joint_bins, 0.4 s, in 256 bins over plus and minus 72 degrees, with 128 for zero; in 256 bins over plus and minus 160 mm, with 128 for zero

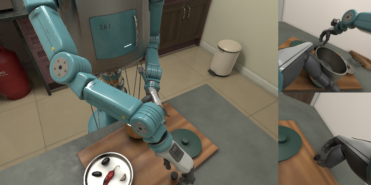R joints 66 2 -51 42 38 -51 7, 670 -48 64, 0 0 -100, 91 42 0, 34, tips 15 22 124, 24 71 125, 7 72 125. L joints 0 1 -29 102 9 -22 66, 452 -53 76, 29 -89 -34, -95 -30 0, 96, tips 15 28 114, 21 -122 114, 4 -122 115. Torso joints 313. Base. Camera 818 -258 633, -62 34 -70, 47 88 0

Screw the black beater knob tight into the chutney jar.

127 125 128 119 128 135 124 91 128 128 128 128 128 128 128 128 128 128 128 128 128 128 128 128 255 128 128 128 128 128 128 128 128 128 128 128 128 128
